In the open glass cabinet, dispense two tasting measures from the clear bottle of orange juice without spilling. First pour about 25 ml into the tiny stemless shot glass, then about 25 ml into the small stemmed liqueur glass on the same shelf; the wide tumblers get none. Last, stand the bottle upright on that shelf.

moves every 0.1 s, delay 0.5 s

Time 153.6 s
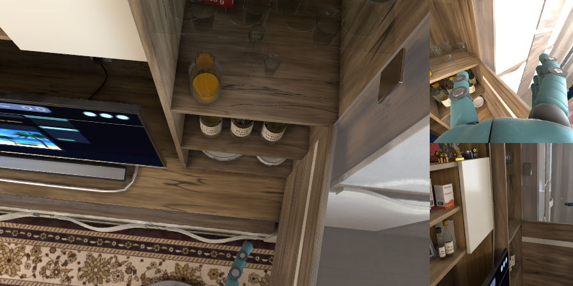C575 R527711241575508565566494425126t500424645i535574647m512574647r488574647l465574647

hold
R499501502500499500500
R498501505500498500500
R497503512499495501500
R494504519498491501500
R491506526498487501500
R489508533498484502500
R488508537497482502500
R487508538497481502500
R487509538497481502500
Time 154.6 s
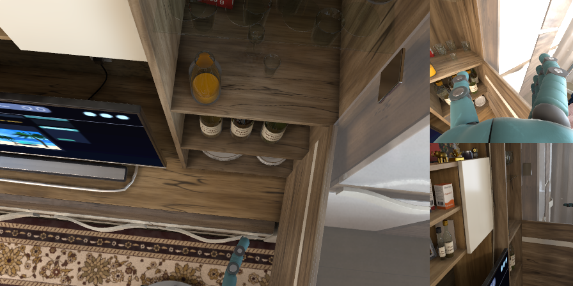C575 R525712245572509569570494429126t500424645i535574647m512574647r488574647l465574647

R488509538498480503500
R488508537498480503500
R489508537497480502500
R489508537497480502500
R489509537497481502500
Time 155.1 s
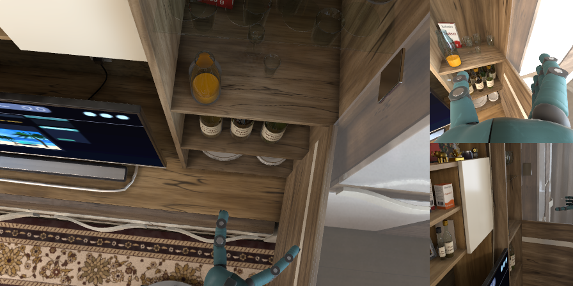C575 R519716263548515586588493452126t500424645i535574647m512574647r488574647l465574647

R489508536497481502500
R490508535498481502500
R492507531498483502500
R493506525498486502500
R494504518499490502500
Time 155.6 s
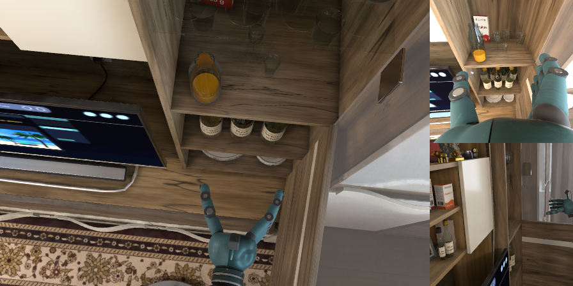C575 R513721283515521597599496486126t500424645i535574647m512574647r488574647l465574647

R496502511500494501500
R498501506500496500500
hold
hold
hold
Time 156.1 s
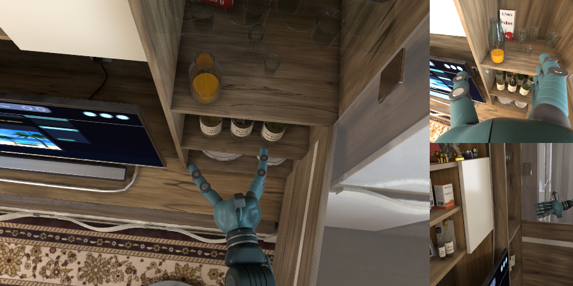C575 R508725299485526596599499515126t500424645i535574647m512574647r488574647l465574647

R500500501
R499501503t500503500i500496500m500496500r500496500l500496500
R498503507501500501500t500505500i500495500m500495500r500495500l500495500
R498505513503500501500
R497508519505500501500t500504500i500496500m500496500r500496500l500496500
R494510526507500501500i500496500m500496500r500496500l500496500
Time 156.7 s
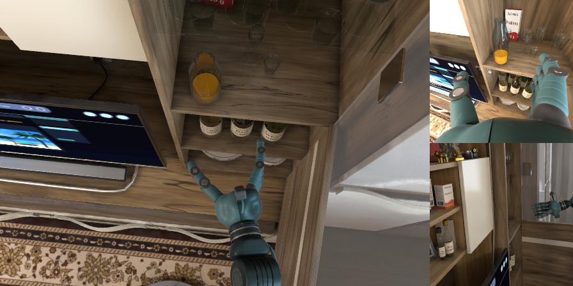C575 R507725301481526595598500520126t500424645i535574647m512574647r488574647l465574647

R493512532508500502500t500503500
R492513537509500502500t500502501i500499500m500499500r500499500l500499500
R492513539509500502500t500510503i500497501m500497501r500497501l500497501
R491512540509499502500t500501499i500500499m500500499r500500499l500500499
R492510536507500502500t500503500i500499500m500499500r500499500l500499500
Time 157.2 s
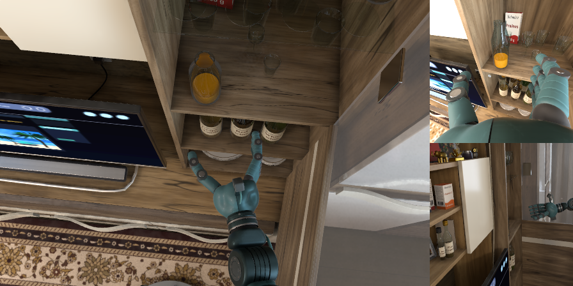C575 R505728308480520596598500520119t500430645i535567647m512567647r488567647l465567647

R494508530505500501500t500509501i500497500m500497500r500497500l500497500
R495505523504500500500t500498499i500501500m500501500r500501500l500501500
R496503516
R498500509t500495498
R499500504
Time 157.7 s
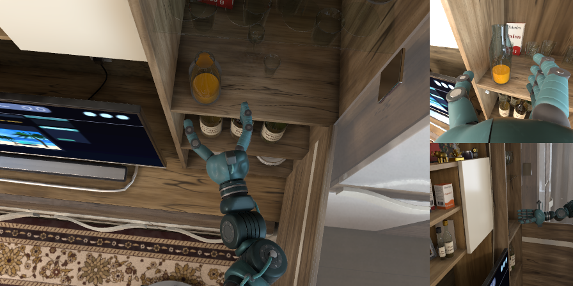C575 R501734328479505598598500521111t500435646i535564647m512564647r488564647l465564647

hold
hold
hold
R499499506t500504500i500498500m500498500r500498500l500498500
R497499514t500506500i500496500m500496500r500496500l500496500
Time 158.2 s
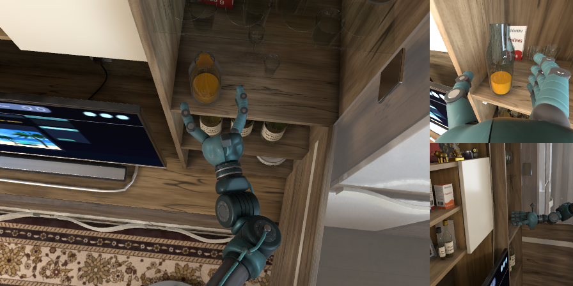C575 R499735338479500598598499521112t500434645i535564647m512564647r488564647l465564647

R495500522
R493500527i500496500m500496500r500496500l500496500
R493499528i500496500m500496500r500496500l500496500
R494499525t500501500i500496500m500496500r500496500l500496500
R495499519t500502500i500496500m500496500r500496500l500496500
R496500513t500503500i500496500m500496500r500496500l500496500
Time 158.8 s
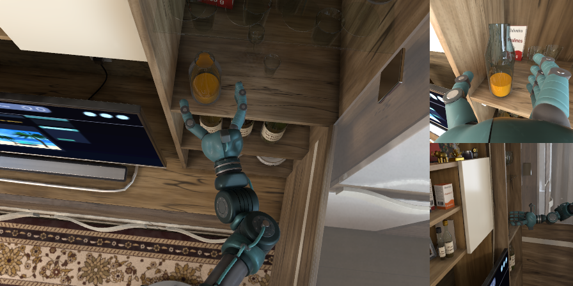C575 R499735341479500598598499521109t500436645i535563647m512563647r488563647l465563647

R498500507t500503500i500496500m500496500r500496500l500496500
Rt500503500i500496500m500496500r500496500l500496500
Rt500504500i500496500m500496500r500496500l500496500
Ri500496500m500496500r500496500l500496500
Rt500504500i500496500m500496500r500496500l500496500
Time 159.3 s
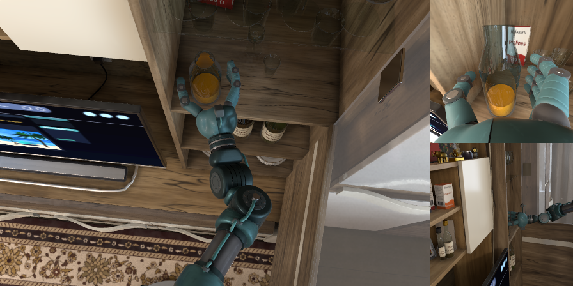C575 R496735354479500598598500521100t500439645i535557647m512557647r488557647l465557647

Rt500504500i500496500m500496500r500496500l500496500
Rt500505500i500496500m500496500r500496500l500496500
Rt500505500i500495500m500495500r500495500l500495500
Rt500505500i500495500m500495500r500495500l500495500
Rt500505500i500495500m500495500r500495500l500495500
Rt500505500i500495500m500495500r500495500l500495500
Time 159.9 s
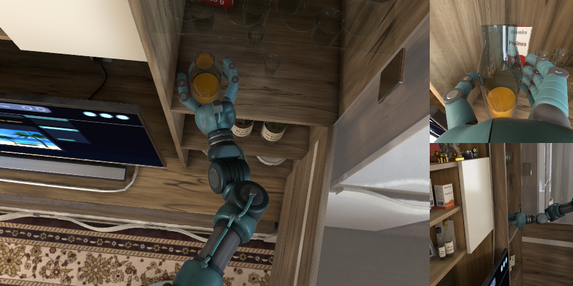C575 R495735356479500598598500521088t500444645i535550647m512550647r488550647l465550647

Rt500505500i500495500m500495500r500495500l500495500
Rt500505500i500495500m500495500r500495500l500495500
Rt500505500i500495500m500495500r500495500l500495500
Rt500499500i500495500m500500499r500500499l500500499
Ri500495500m500501500r500501500l500501500
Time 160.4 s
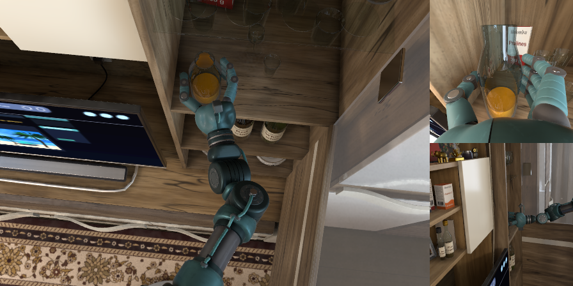C575 R495735356479500598598500521076t500449645i535543647m512543647r488543647l465543647

Ri500495500
Ri500499500
Rt500511499i500496499m500495499r500495499l500495499
Rt500523497i500492498m500491499r500491499l500491499
Rt500531495i500488498m500488499r500488499l500488499
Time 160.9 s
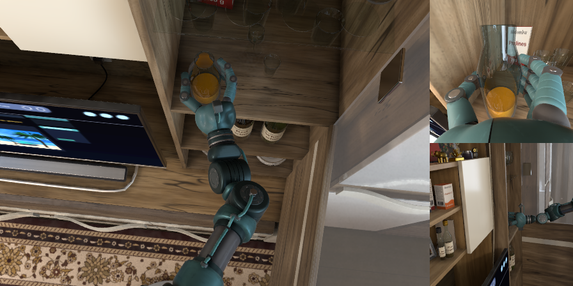C575 R495735356479500598598499521070t500452645i535536647m512540647r488540647l465539647

Ri500488498m500489499r500489499
Rt500529494i500485497m500486498r500486498l500486498
Rt500528495
R501499500
R501496500
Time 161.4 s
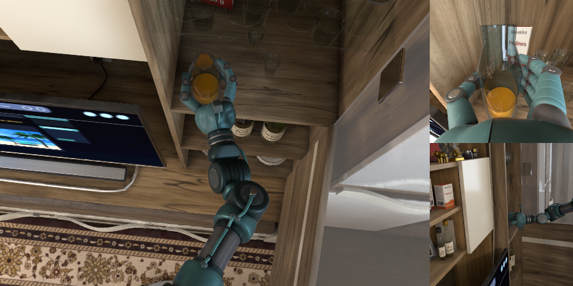C575 R495735356479500598598500521066t500455644i535534646m512539646r488539646l465539646

R501491500499501500500
R505487500497502498500
R511486500494504496500
R517489500491507494500
R520493500488509492500
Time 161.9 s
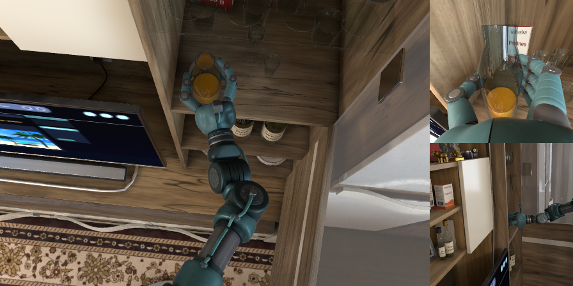C575 R495735356479500598598500521065t500456644i535535647m512539646r488539647l465539647

R522495500487510491500
R523496501487510490500
R522497501487509489500
R522499500488509489500
R521500500488509489500
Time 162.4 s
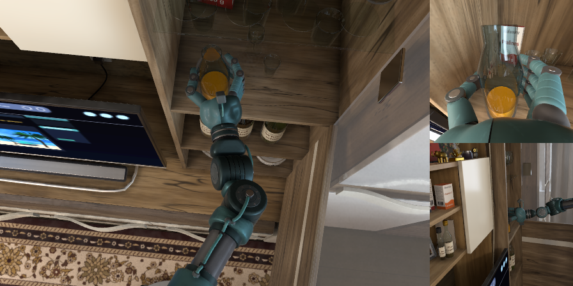C575 R501730356487512598599495514065t500456644i535534647m512539646r488539647l465539647

R521501501488509488500
R522502501488509487500
R521503500489509487500
R520504500489509487500
R520505500489508486500
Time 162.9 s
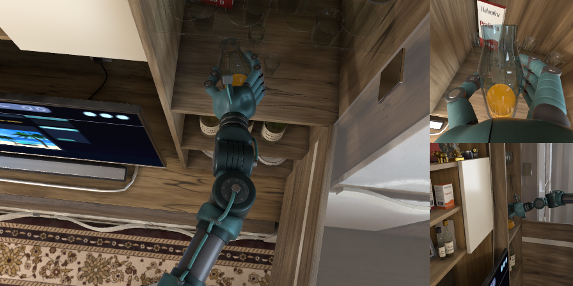C575 R514729356508535593598478500065t500456644i535534646m512539646r488539647l465539647

R520506499489507486500
R520507499489507486500
R519509500489507485500
R520509499490506484500
R520510498490505484500
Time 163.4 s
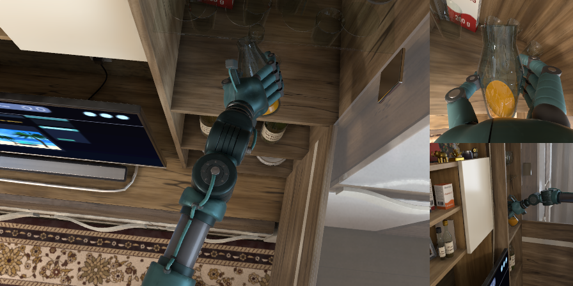C575 R525731356532549581589455492065t500456644i535534646m512539646r488539647l465539647

R519510497490505485500
R518511498491504485500
R517510497492504486500
R514510497493503488500
R511508497494502490500
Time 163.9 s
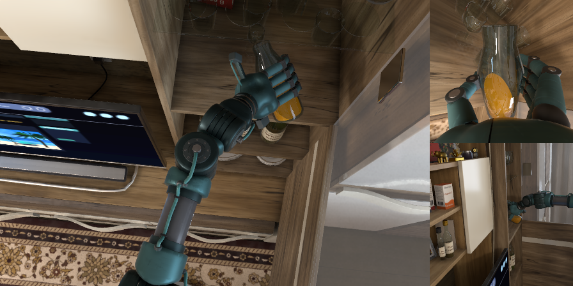C575 R537736354554552567573432494065t500456644i535534646m512539646r488539647l465538647

R510506498495502492500
R507505498496501494500t500529494i500486498
R504503499497501496500
R503502499498501497500
hold
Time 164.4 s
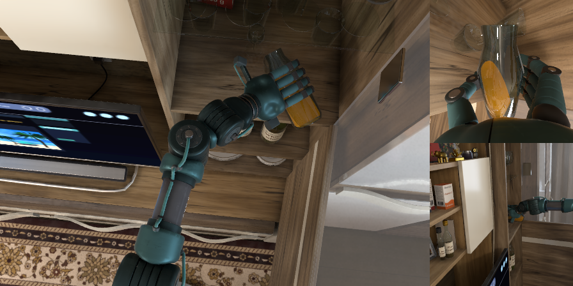C575 R546741353569546555555416501065t500456644i535534646m512539646r488539647l465538647

hold
hold
hold
hold
hold
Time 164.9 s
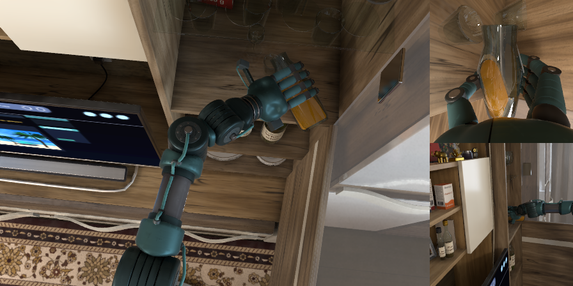C575 R549743352574543552547412505064t500456644i535534647m512539646r488539647l465538647

hold
hold
hold
hold
hold
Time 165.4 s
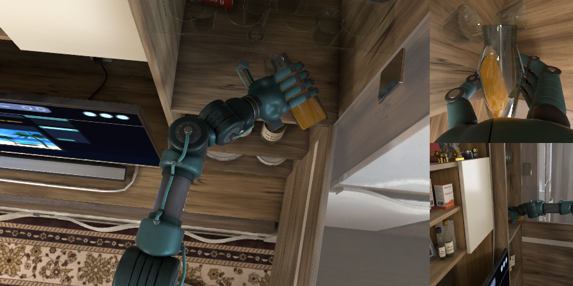C575 R549743352574543552548412504064t500456644i535534647m512539646r488539647l465538647

hold
hold
hold
hold
hold
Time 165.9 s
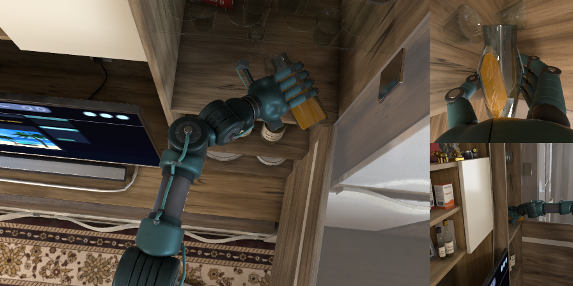C575 R549743352574543552548412504064t500456644i535534647m512539646r488539647l465538647

hold
hold
hold
hold
hold
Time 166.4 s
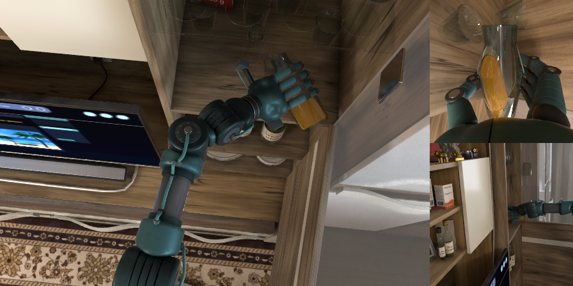C575 R549743352574543552548412504064t500456644i535534647m512539646r488539647l465538647

hold
hold
hold
R500499499498500499500
R500499499497500498500
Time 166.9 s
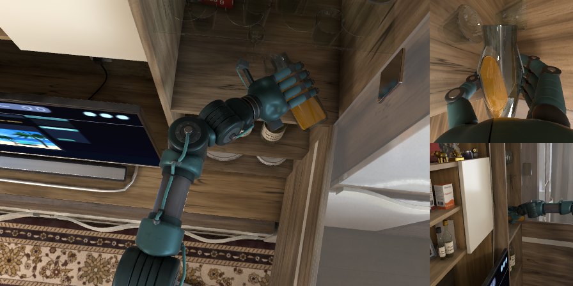C575 R549743352574543552548412504064t500456644i535534647m512539646r488539647l465538647

R499499499496500498500
R499498498495500497500
R499497499495500497500
R499498499495500497500
R499499499496500498500
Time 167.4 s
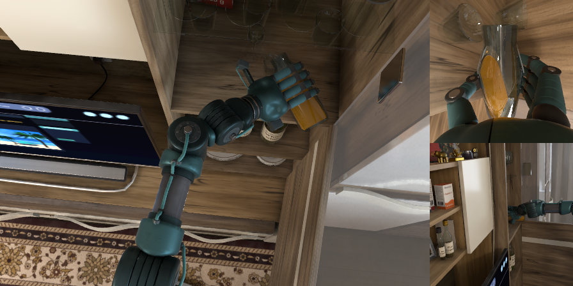C575 R549743352575543551547412506064t500456644i535534647m512539646r488539647l465538647

R499499499496500498500
R500498499497500498500
R500498500498500498500
R500498500498500499500
hold
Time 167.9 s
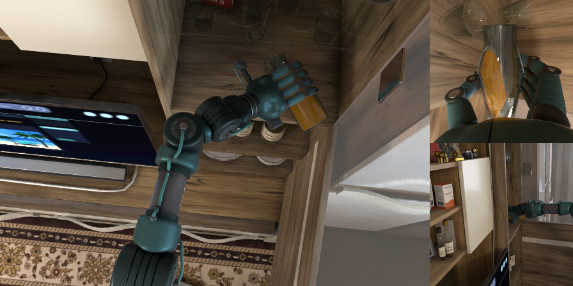C575 R549743351576543548543411513064t500456644i535534647m512539646r488539647l465538647

R500499500499500499500
R500499500499500499500
R500498500498500499500
hold
R499499500
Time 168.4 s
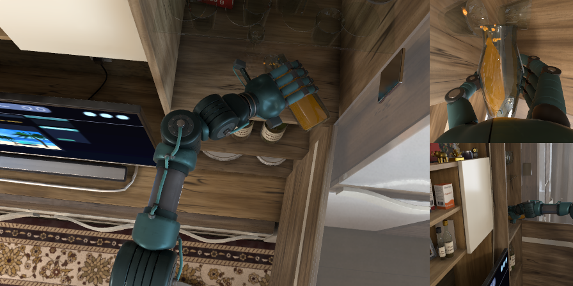C575 R549742351577544546541410517064t500456644i535534647m512539646r488539647l465538647

R499498500499500500500
hold
hold
hold
hold
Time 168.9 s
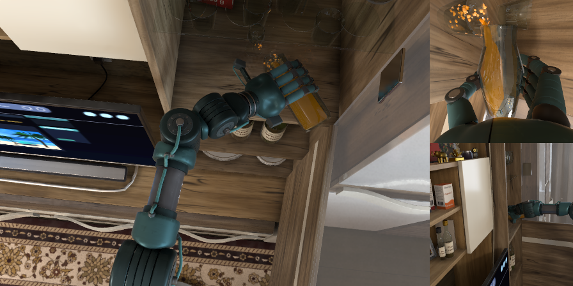C575 R549742351578544545540410518064t500456644i535534647m512539646r488539647l465538647

hold
hold
hold
hold
hold
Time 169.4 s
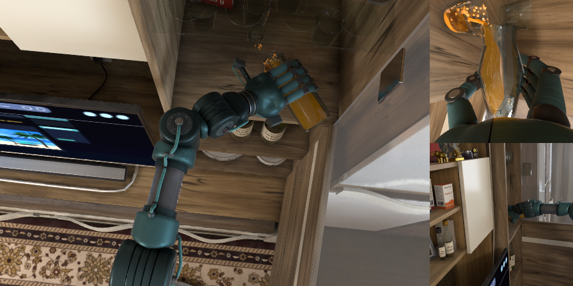C575 R548741351578544545540410519064t500456644i535534647m512539646r488539647l465538647

hold
hold
hold
hold
hold
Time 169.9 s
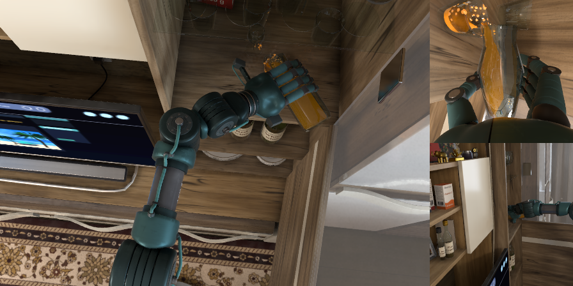C575 R548741351578544545540410519064t500456644i535534647m512539646r488539647l465538647

hold
hold
hold
hold
hold
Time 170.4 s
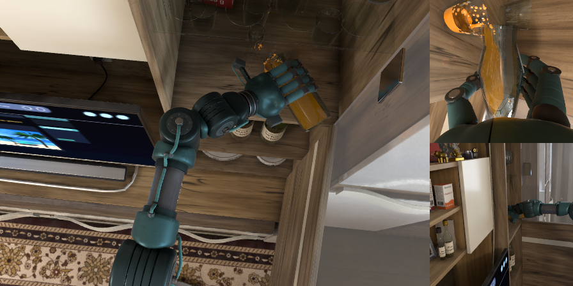C575 R548741351578544545540410519064t500456644i535534647m512539646r488539647l465538647

hold
hold
hold
hold
hold
